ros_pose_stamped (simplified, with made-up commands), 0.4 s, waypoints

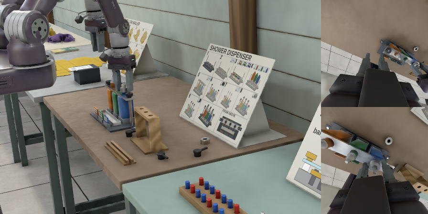R 414 29 140, 0 0 -100, 63 -78 0, 42. L 405 293 252, 1 0 -100, 31 -95 0, 28. Base. Camera -170 -1814 615, 35 89 -28, 92 -38 -7
right_pose: {position: {x: 0.4137, y: 0.0292, z: 0.1397}, orientation: {x: -0.943, y: -0.332, z: 0.002, w: 0.000}}
right_gripper: {position: 0.0415}
left_pose: {position: {x: 0.4046, y: 0.2932, z: 0.2524}, orientation: {x: 0.988, y: 0.154, z: 0.003, w: 0.000}}
left_gripper: {position: 0.0277}
base: {forward: 0.0000, left: 0.0000, turn_left: 0.000}

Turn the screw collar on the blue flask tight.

right_pose: {position: {x: 0.4141, y: 0.0291, z: 0.1399}, orientation: {x: -0.925, y: -0.379, z: 0.001, w: 0.004}}
right_gripper: {position: 0.0015}
left_pose: {position: {x: 0.4040, y: 0.2925, z: 0.2528}, orientation: {x: 0.988, y: 0.154, z: 0.003, w: 0.000}}
base: {forward: -0.0001, left: 0.0000, turn_left: 0.000}
